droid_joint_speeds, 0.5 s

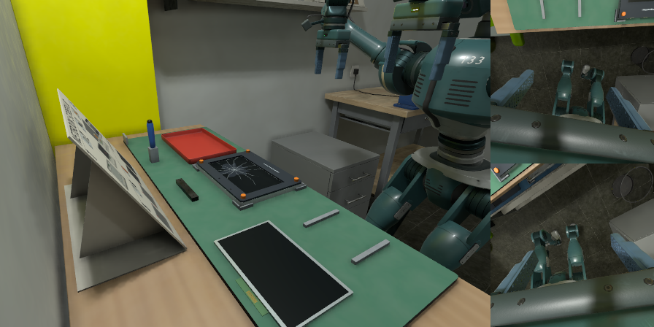R joints 134 48 -105 111 -56 98 -119, 367 -195 293, 0 0 -100, 0 -100 0, 110. L joints 137 35 -105 98 -51 98 -119, 392 140 335, 0 0 -100, 0 -100 0, 110. Torso joints 384. Base. Camera 887 616 392, -27 -87 -41, -96 29 2

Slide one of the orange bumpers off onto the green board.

[0.00, 0.00, 0.00, 0.00, 0.00, 0.00, 0.00, 0.00, 0.00, 0.00, 0.00, 0.00, 0.00, 0.00, 0.00, 0.00, 0.000, 0.055, -0.116, 0.125]
